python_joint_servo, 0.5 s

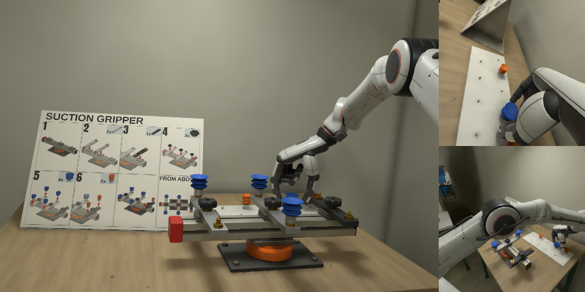R joints 39 59 52 19 76 -113, 713 -361 44, 0 1 -100, 81 58 0, 34, tips 22 28 177, 21 105 178, 9 62 105, -14 57 94, -30 55 85. Torso joints 535. Base. Camera -34 497 363, 78 -60 -16, -60 -80 6
arm.servo_j([0.688, 1.024, 0.911, 0.329, 1.334, -1.967])
arm.gripper.move(0.034)
arm.move_thumb(0.022, 0.028, 0.177)
arm.move_index(0.021, 0.105, 0.178)
arm.move_middle(0.009, 0.062, 0.105)
arm.move_ring(-0.014, 0.057, 0.094)
arm.move_little(-0.030, 0.055, 0.085)
torso.move(0.535)
base.move(0.000, 0.000, 0.000)

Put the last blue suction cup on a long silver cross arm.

arm.gripper.move(0.003)
arm.move_thumb(0.022, 0.039, 0.177)
arm.move_index(0.021, 0.089, 0.178)
arm.move_little(-0.031, 0.056, 0.084)
